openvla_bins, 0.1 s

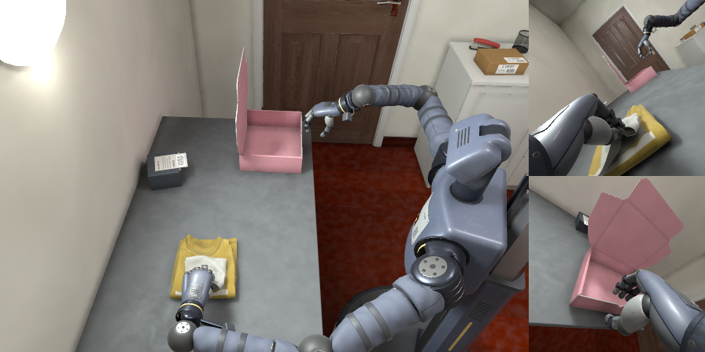R 185 -161 1465, -17 65 74, -91 -39 14, 39, tips 15 20 124, 21 74 125, 4 74 125, -13 75 122, -28 76 109. L -153 290 1148, 6 10 99, -8 99 -9, 0, tips 13 -40 125, 21 -49 125, 4 -50 126, -13 -47 122, -27 -49 109. Base. Camera 1879, 1 -71 -70

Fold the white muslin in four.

128 128 128 128 128 128 104 128 128 128 128 128 128 128 128 128 128 128 128 128 128 128 129 126 130 127 130 130 0 128 128 128 128 128 128 128 128 128 128 128 128 128 128 128 128 128 128
